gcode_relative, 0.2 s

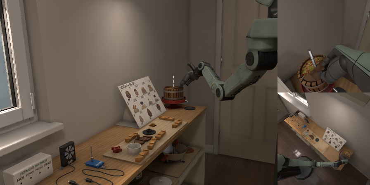R 852 -307 979, 50 46 -74, 67 -74 -1, 10, tips 19 36 148, 21 77 150, 8 52 85, -13 49 76. Camera -533 1279 1408, 75 -63 -22, -65 -76 -4

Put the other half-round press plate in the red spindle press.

G91 G1 X2.0 Y5.6 Z7.7 A0.0 B0.0 C0.0 S9.9
M100 (middle) 0.1 -0.3 1.6
M100 (ring) 0.0 0.0 1.1
